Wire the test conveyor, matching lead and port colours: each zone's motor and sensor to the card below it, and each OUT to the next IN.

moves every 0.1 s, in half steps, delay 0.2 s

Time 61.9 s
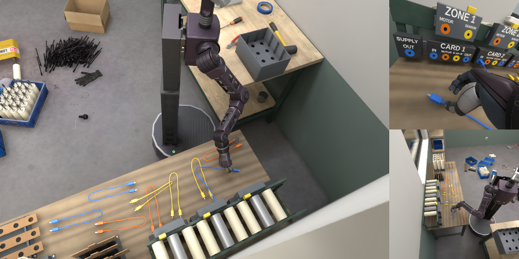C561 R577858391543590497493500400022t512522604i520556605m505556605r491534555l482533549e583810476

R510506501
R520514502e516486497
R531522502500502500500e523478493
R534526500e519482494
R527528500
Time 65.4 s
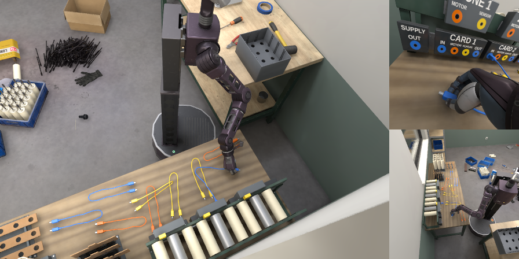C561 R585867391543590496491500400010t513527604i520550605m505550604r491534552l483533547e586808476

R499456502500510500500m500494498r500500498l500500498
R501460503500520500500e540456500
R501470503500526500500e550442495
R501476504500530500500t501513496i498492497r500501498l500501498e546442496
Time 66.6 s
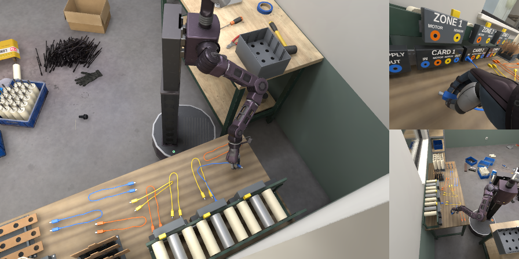C561 R585853391539590481455500411010t512527604i520549605m505550605r492535547l482535543e602787476

hold
hold
B501499497
B504493485
B508485467
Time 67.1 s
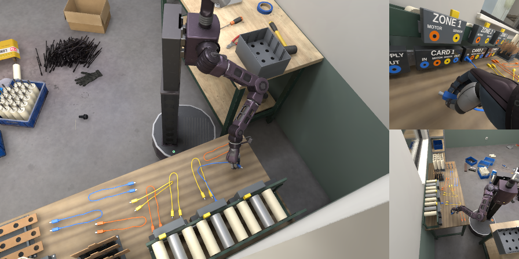C561 R585853391538590480455500411010t512527604i519550605m505550605r492536547l482535543e602786476

B512477451
B515472440
B516470437
B515473442
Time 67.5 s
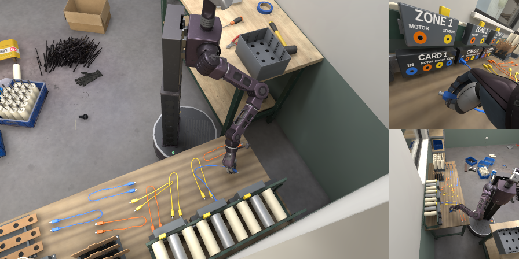C561 R577853381537590477448500415010t512527604i519550605m505550605r492536547l482535543e601786464

B512479454
B507488473
hold
hold
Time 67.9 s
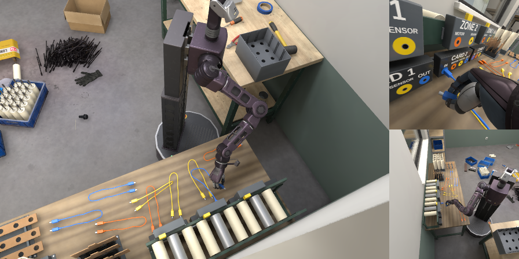C561 R559853360533590472435500424010t512527604i519550605m505550605r492536547l482535543e597786439

hold
hold
hold
hold
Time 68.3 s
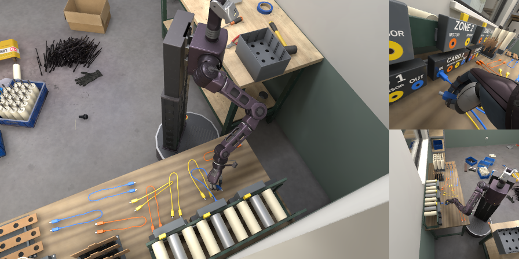C561 R557852360532590471433500425010t512527604i519550605m505550605r492536547l482535543e596786437

hold
hold
R504498501500506500500
R510498501500512500500
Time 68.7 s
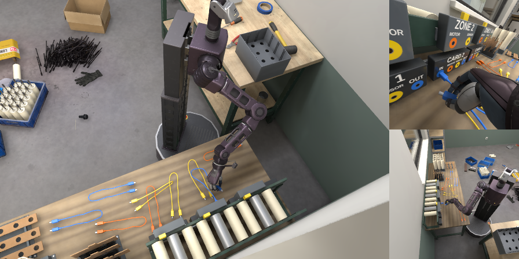C561 R557853359532590471433500425010t512527604i519550605m505550605r492536547l482535543e596786437

R516500503498518499500
R518502508500524500500
R522502511500530500500
R526502511500532500500
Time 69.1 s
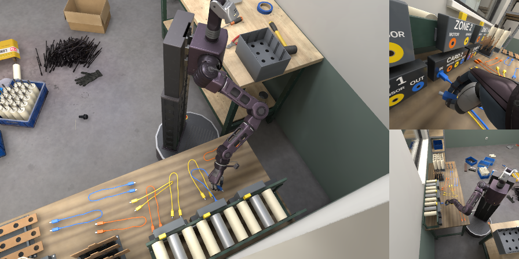C561 R559853359530590469428500430010t512527604i519550605m505550605r492536547l482535543e597783437

R526504511500532500500
R525504508500530500500
R523510493500520500500
R522516478500510500500
